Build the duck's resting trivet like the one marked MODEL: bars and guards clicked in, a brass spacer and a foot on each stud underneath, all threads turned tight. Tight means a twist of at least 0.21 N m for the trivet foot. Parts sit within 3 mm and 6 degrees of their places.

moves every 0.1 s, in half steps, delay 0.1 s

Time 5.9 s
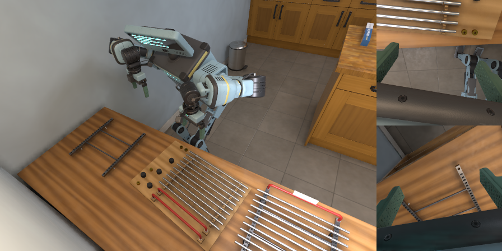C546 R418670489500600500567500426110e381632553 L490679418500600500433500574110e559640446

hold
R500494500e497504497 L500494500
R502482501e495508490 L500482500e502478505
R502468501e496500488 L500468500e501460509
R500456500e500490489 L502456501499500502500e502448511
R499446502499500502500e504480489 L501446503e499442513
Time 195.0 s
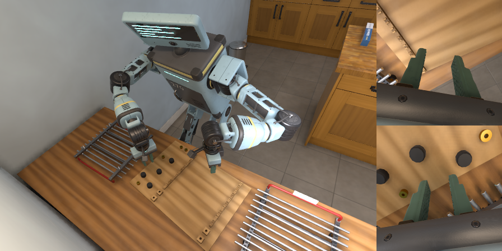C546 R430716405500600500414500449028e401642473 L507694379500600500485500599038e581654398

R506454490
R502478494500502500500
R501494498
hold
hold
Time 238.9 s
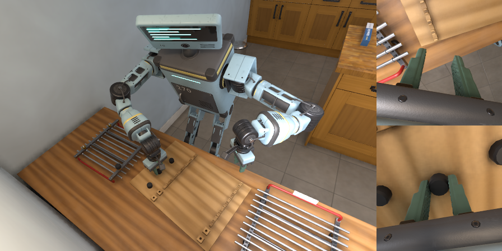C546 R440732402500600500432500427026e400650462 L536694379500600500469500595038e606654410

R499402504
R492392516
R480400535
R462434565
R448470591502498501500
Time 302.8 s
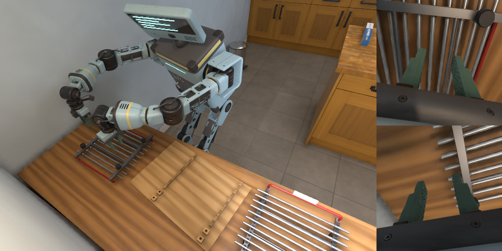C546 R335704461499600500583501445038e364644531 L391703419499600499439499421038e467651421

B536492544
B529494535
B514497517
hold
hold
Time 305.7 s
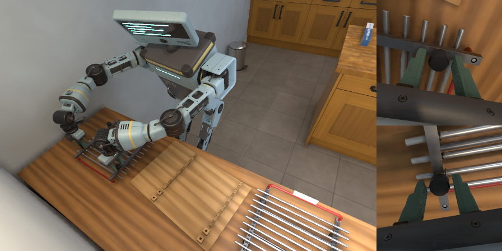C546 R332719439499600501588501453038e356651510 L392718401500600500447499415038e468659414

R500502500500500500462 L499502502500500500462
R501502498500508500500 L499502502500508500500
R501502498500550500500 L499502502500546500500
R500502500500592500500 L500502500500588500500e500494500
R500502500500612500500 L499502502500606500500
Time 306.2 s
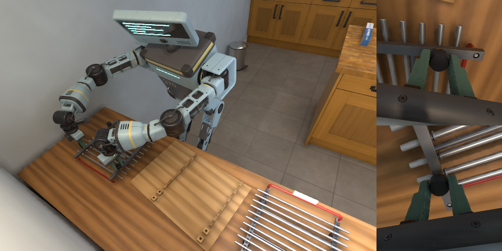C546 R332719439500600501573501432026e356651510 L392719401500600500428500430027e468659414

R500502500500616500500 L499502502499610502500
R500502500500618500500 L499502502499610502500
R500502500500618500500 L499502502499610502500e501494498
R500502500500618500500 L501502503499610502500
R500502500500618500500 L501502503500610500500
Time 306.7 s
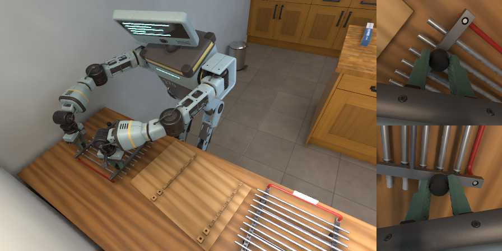C546 R332719439500600501462501407026e356651510 L391719401500600499407500536027e468658414

R500502500500616500500 L502502501500610500500
R500502500500616500500e501492498 L502502501500610500500
R500502500500618500500 L502502501500610500500
R500502500500618500500 L502502501500610500500e501494498
R500502500500618500500 L502502501500610500500
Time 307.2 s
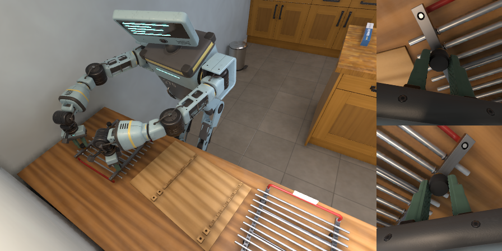C546 R332719439500600501400500492026e356650509 L391719402500600499484501599027e468657414

R500502500500616500500 L502502501500610500500
R500502500500616500500 L502502501500610500500
R500502500500618500500 L502502501500610500500e501496498
R500502500500618500500 L502502501500608500500
R500502500500618500500 L503502499500608500500
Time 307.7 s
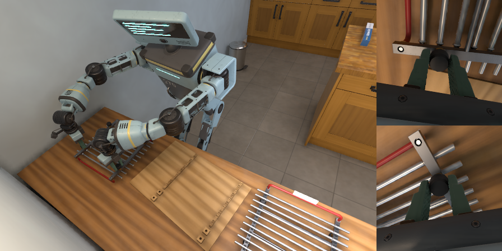C546 R332720439500600500448500586026e356649509 L391719402500600499577501564027e468657414

R500502500500616500500 L503502499500610500500
R500502500500616500500 L501502498499610502500e503496497
R498502499500618500500 L501502498499610502500
R498502499500618500500e502490494 L501502498499610502500
R500502500500618500500 L500502500499610502500
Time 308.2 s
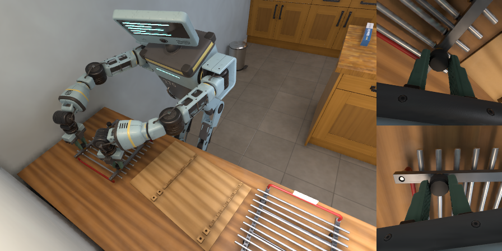C546 R332720439500600500554500584026e357648509 L391719402500600499594500466027e468657414

R500502500500616500500 L500502500499610502500e501496496
R500502500500616500500 L500502500502610501500
R500502500500610500500 L500502500502602501500
R500502500500568500500 L500502500499564502500
R500502500500524500500
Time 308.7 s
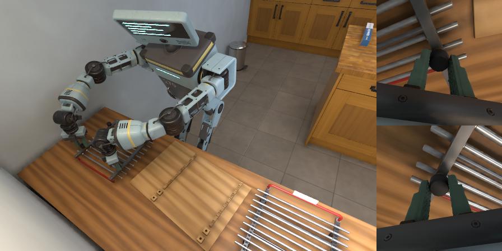C546 R332720439500600500600500508026e357646508 L392719402500600499535499407027e468656414

L500502500502504501500
hold
hold
R500502500500450500510 L500502500500450500510
R500502500500402500509 L500502500502400501508e499498497
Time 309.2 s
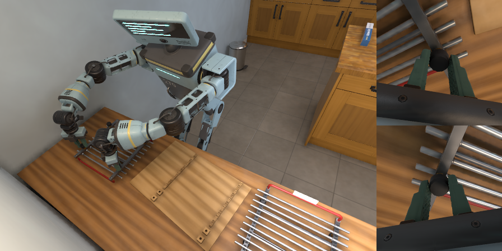C546 R332720439500600501598500518033e357646509 L392719402500600499544499410028e468657414

R498500499500384500500 L500502500502384501500
R498498499500382500500 L498498499500382500500
R500498500500382500500 L500500500501382498500
R500500500500384500500 L500500500501384498500e497498503
R500502500500384500500 L500500500500384500500
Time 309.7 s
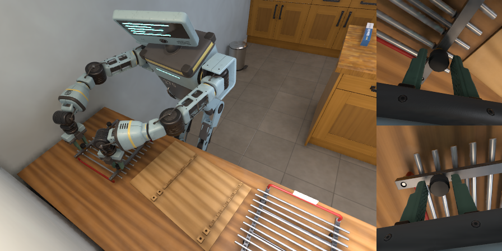C546 R332720439500600500539500592035e357648509 L392719402500600499599500489035e468657414

R501502498500382500500 L500498500500382500500
R501500498500382500500 L500500500500382500500e500500500
R500498500500384500500 L500500500500384500500
R500500500500384500500 L500500500500384500500
R500502500500382500500 L500502500503382499500e499500502
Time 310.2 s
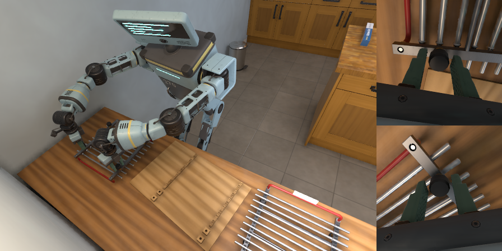C546 R332720439500600501427499568035e357650509 L392719402500600499545501589035e468657414

R500500500500382500500 L500502500503382499500
R500500500500384500500 L500500500500384500500
R502502501500384500500 L500500500500384500500
R502500501500382500500e499496502 L500500500501382498500e500500500
R500500500500382500500 L500500500501382498500
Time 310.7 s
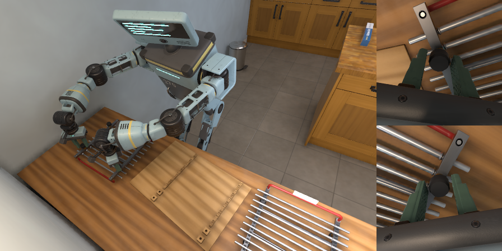C546 R332720439500600501403500476035e356651509 L391719402499600499450500586035e468658414

R498500499500384500500 L500500500500384500500
R500500500500384500500 L500500500500384500500e502500501
R500500500500382500500 L502500501501382498500
R500500500500382500500 L500500500500382500500
R499502502501384498500 L500504500500384500500
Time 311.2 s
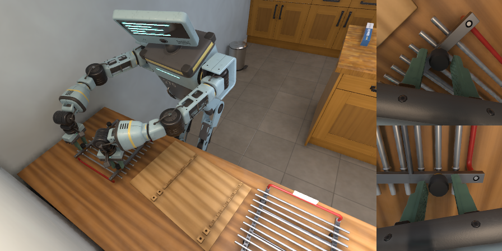C546 R332720439499600500490500401035e356651510 L392719402500600499402500482035e468659414

R500500500501384498500 L500500500500384500500e501498498
R500500500500382500500 L500498500500382500500
R500500500500382500500 L500498500500382500500
R500500500500392500500 L500502500502392501500
R500500500500432500500 L500502500500432500500
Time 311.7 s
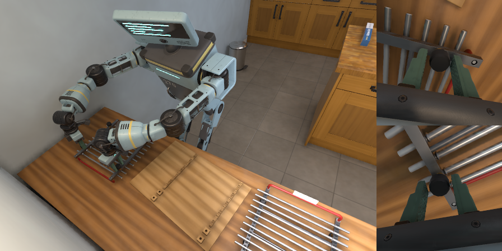C546 R332720439500600501583500444035e356652510 L391719402499600499469499405035e468660414

R500500500
R500500500500496500500 L500500500500496500500
L500500500
hold
R500500500500510500465 L500500500500510500465
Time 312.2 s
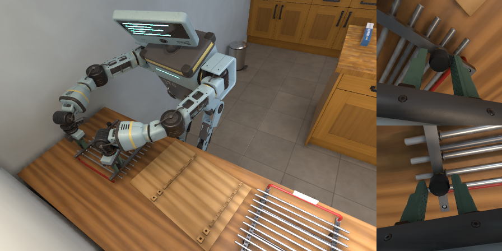C546 R332720439500600501589500454035e356652510 L391719402499600499480499402035e468660414

R500500500500550500500 L500500500500550500500e498490499
R500502500500592500500 L500500500500592500500
R500502500500612500500 L500500500500614500500
R500502500500618500500e501492498 L500500500500618500500
R500502500500618500500 L499500502500618500500
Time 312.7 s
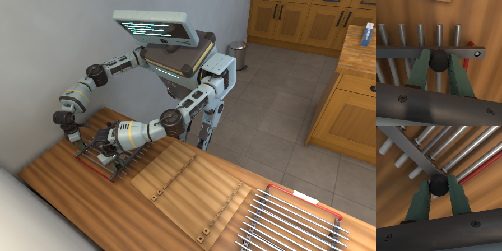C546 R332720439500600500538500408026e356652510 L392719401500600499422499438027e468659414

R500502500500616500500 L499500502499616502500e501494498
R500500500500616500500 L499500502499616502500
R500502500500618500500 L499500502500618500500
R500502500500618500500 L501500503500618500500
R500500500500618500500 L501500503499618502500e505494493
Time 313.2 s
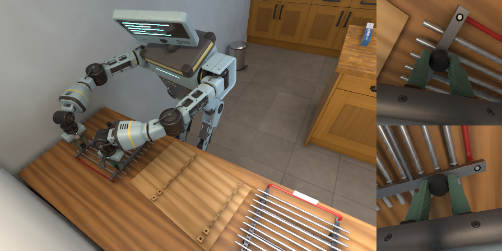C546 R332720439500600500434500425026e356650510 L391719401500600499409500542027e468658414

R501500498500618500500 L502500501500618500500
R500500500500618500500 L502500501500618500500
R500500500500616500500 L502500501502616501500
R500500500500616500500 L502500501500616500500e501494498
R498500499500618500500 L502500501500618500500
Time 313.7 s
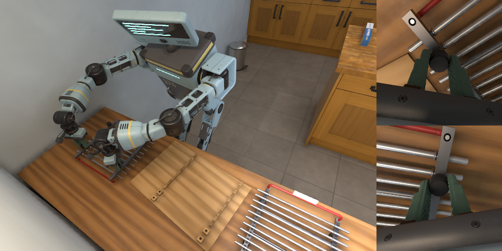C546 R332720439500600500406499535026e356650510 L391719402500600499508501600027e468657414

R498500499500618500500 L502500501500618500500
R498500499500618500500e502492494 L502500501500616500500
R498500499500618500500 L502500501500616500500
R498500499500616500500 L501500498500618500500e500494500
R498500499500616500500 L501500498500618500500
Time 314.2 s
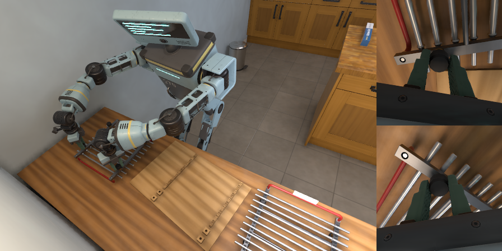C546 R332720439500600501479499598026e357649509 L391719402500600499588500547027e468658414

R498500499500618500500 L501500498499616502500
R498500499500618500500 L501500498499616502500
R498500499500618500500 L501500498499618502500e501494496
R498500499500618500500 L500500500499618502500
R498500499500616500500 L500500500499616502500
